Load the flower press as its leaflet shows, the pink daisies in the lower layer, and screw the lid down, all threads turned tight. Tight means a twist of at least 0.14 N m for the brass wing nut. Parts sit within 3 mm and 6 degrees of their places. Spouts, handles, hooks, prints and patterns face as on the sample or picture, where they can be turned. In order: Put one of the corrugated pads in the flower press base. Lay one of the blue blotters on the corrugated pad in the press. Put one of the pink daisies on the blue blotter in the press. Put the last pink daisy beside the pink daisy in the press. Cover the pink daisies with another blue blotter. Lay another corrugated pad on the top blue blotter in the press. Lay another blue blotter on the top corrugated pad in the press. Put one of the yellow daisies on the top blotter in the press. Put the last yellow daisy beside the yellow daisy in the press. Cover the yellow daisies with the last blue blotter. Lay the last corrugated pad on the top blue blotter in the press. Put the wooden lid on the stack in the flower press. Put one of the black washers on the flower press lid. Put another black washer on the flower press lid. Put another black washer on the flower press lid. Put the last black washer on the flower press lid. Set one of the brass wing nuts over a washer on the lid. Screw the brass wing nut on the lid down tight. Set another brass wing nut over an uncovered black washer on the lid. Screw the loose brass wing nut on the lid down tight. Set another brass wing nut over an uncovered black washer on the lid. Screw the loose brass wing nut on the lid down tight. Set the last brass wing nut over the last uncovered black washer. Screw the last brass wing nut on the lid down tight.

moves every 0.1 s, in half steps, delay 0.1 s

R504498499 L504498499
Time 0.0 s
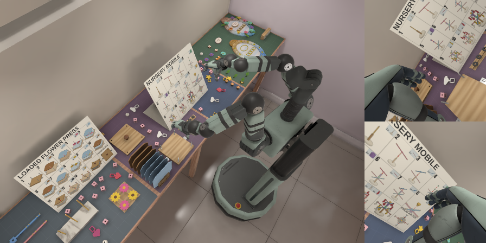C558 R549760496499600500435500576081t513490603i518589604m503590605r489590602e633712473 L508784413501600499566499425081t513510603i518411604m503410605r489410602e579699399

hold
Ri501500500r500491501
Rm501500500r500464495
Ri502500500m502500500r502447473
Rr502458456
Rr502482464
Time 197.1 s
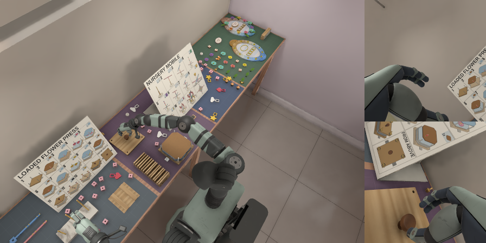C558 R423833435492600501401492510039t512514604i520565605m505565606r492534556e514761411 L410756294444571541559570460063t512499605i520423605m505423606r492466555e463777214

R504526501
R504532501502500499500
R502532501
R502532499
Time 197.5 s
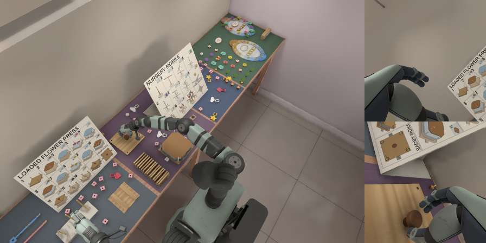C558 R423839436492600501401492510039t512514604i520565605m505565606r492534556e513765410 L410756294444571541559570460063t512499605i520423605m505423606r492466555e463777214

R504524499
R504514499
R504504501
hold
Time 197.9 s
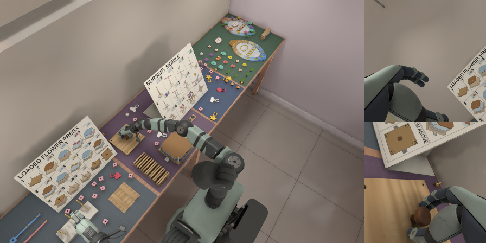C558 R423843436492600501401492510039t512514604i520565605m505565606r492534556e512769409 L410756294444571541559570460063t512499605i520423605m505423606r492466555e463777214

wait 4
R504498499
hold
hold
hold
Rt500505500i500497500m500496500
Rt500506500i500495500m500495500
Rm500495500
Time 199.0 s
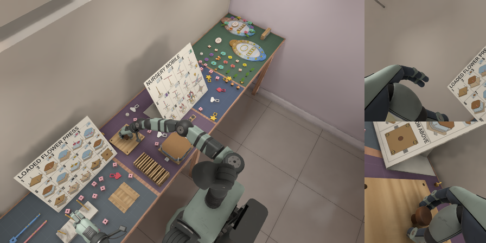C558 R423843436492600501401492510037t512515604i520564605m505564606r492534556e512769410 L410756294444571541559570460063t512499605i520423605m505423606r492466555e463777214

Rt500504500i500496500m500494500
Rt500504500i500496500m500494500
Rt500504500i500496500m500494500
Rt500504500i500496500m500494500
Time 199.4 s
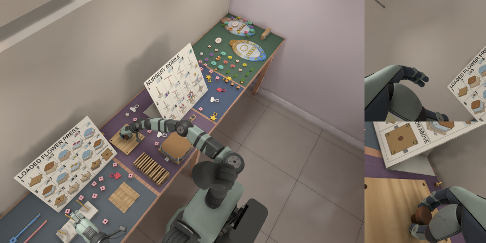C558 R423843436492600501401492510026t513520604i520559605m505558606r492534556e512769410 L410756294444571541559570460063t512499605i520423605m505423606r492466555e463777214

Rt500504500i500496500m500494500
Rt500502500i500496500m500494499
Ri500499500m500498499
Rt501507498i499498499m500497498r500500499
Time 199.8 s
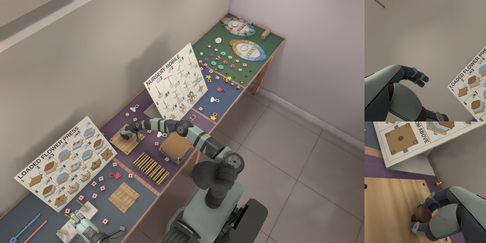C558 R423843436492600501401492510017t513523605i520554605m505551606r492534556e512769410 L410756294444571541559570460063t512499605i520423605m505423606r492466555e463777214

Rt501512496i499496498m500496497r500500497
R504492499t501513496i499495498m500495497
R504482499i499494499m500494498r500500497
R508468500t500509498r500500498
R516454497r500500498
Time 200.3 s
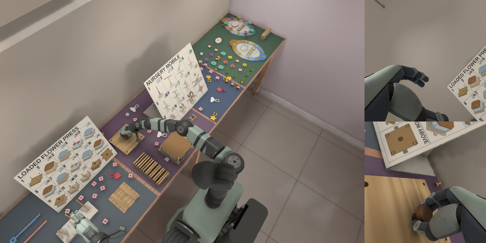C558 R423842436492600501401492510012t513527603i520554605m506550605r492534552e513768410 L410756295444572541559570459063t512499605i520423605m505423606r492466555e463777214

R536444496r500500498
R564444492e559426539
R588444487t500510497r500500498e578424546
R597446484
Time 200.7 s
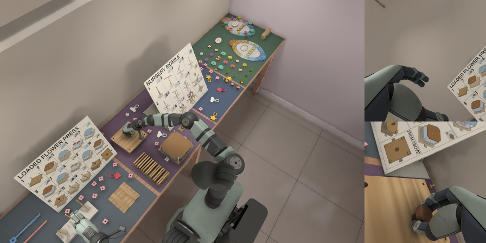C558 R430832434492600502401492511013t513527604i519554605m506550605r492534550e520755415 L410756294444571541559570460063t512499605i520423605m505423606r492466555e463777214

R601448481
R603454481r500501499
R603456481
R603456483
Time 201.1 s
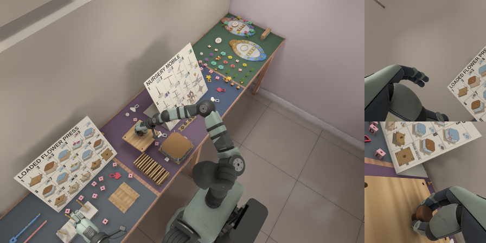C558 R451822431492600501401492511013t513527604i519554605m506550605r492534549e540740422 L411756294444571541559570459063t512499605i520423605m505423606r492466555e463778214

R606464484
R605476482m499494497r500501499
R603490483e598502509
R601504483
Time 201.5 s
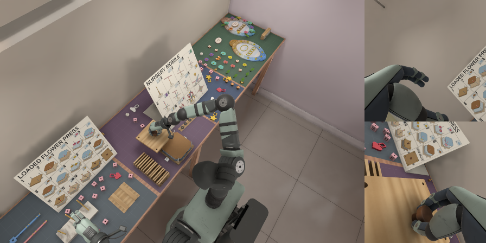C558 R473815426491600501401491510013t513527604i519554605m505550605r492535548e562733424 L411756294444571541559570460063t512499605i520423605m505423606r492466555e463778214

R602520485
R600534486500502500500
R585538486
R561530489
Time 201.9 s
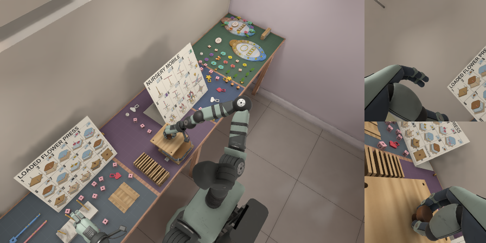C558 R494819423491600501401491511012t512527604i519554605m505550605r492536547e584739426 L411756295444571541559570459063t512499605i520423605m505423606r492466555e463777214

R535516492
R515506496 L499500498
hold
hold
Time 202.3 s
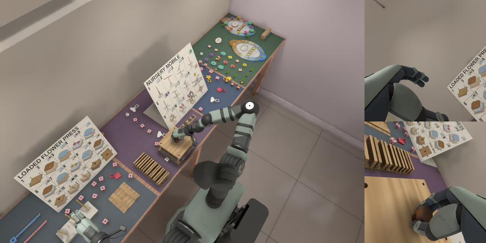C558 R502824421491600501401491511012t512527604i519554605m505550605r492536547e593746426 L411756295444571541559570459063t512499605i520423605m505423606r492466555e463777214

hold
R502500499
R501504498
R499508496502502501500
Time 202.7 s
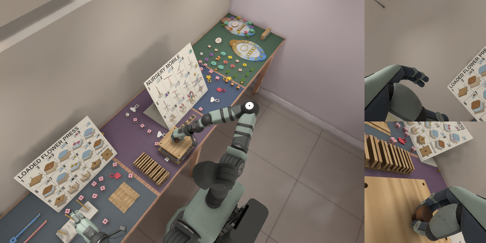C558 R502824421492600501401491511012t512527604i519554605m505550605r492536547e593746426 L411756295444571541559570459063t512499605i520423605m505423606r492466555e463777214

R499510496503502503500
R501510498
R502508499
R502506499
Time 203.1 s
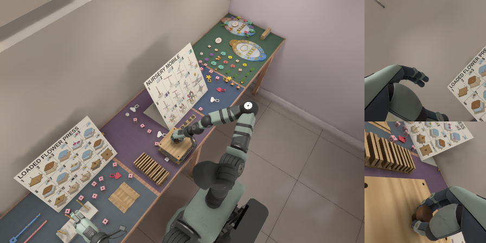C558 R502826421490600502401490512012t512527604i519554605m505550605r492536547e592747427 L410756295444571541559570459063t512499605i520423605m505423606r492466555e463777214

R502506499
R502504499
hold
hold
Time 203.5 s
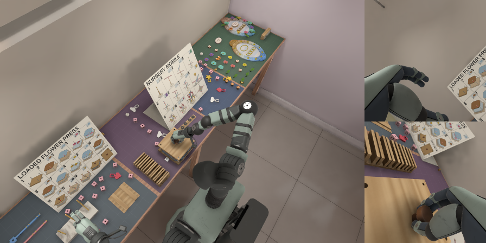C558 R502828421490600502401490512012t512527604i519554605m505550605r492536547e592748427 L410756295444571541559570459063t512499605i520423605m505423606r492466555e463777214

R501498498
hold
hold
R502498499
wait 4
R502500499
R502504499
R502508499
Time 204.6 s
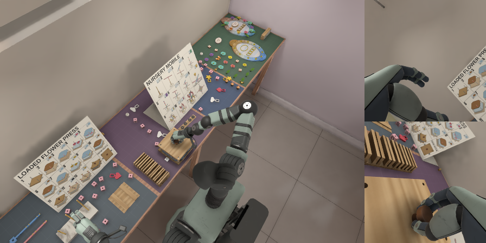C558 R502829421490600502401490512012t512527604i519554605m505550605r492536547e591748427 L410756295444571541559570459063t512499605i520423605m505423606r492466555e463777214

R500510500t500509498i500494498m500495498r499501500
R502510499
R502510499
R502508499
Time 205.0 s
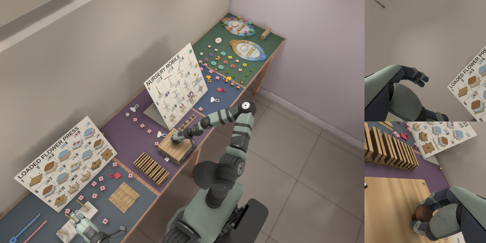C558 R502831421490600502401490512012t512527604i520553605m505550605r491536547e590749428 L410756295444571541559570459063t512499605i520423605m505423606r492466555e463777214

R502504499
R500500500
hold
hold
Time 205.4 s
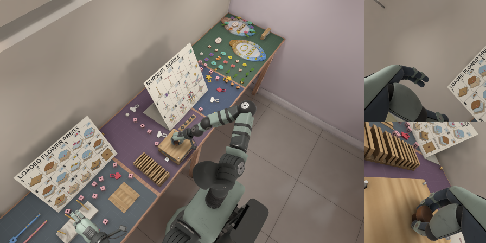C558 R502832421490600502401490512012t512527604i520553605m505550605r491536547e590749428 L411756295444571541559570459063t512499605i520423605m505423606r492466555e463777214

hold
R502502499t500505499i499497499m500498499
Rt500501500i500500501m500500501
Rt500499500i500501500m500501500
hold
Rt500499500i500500499m500501499
Rt500498500i500501500m500502500
Rt500494500i500505500m500506500
Rt500489500i500509500m500511500r500499504
Rt500485500i500510500m500512500r501498505
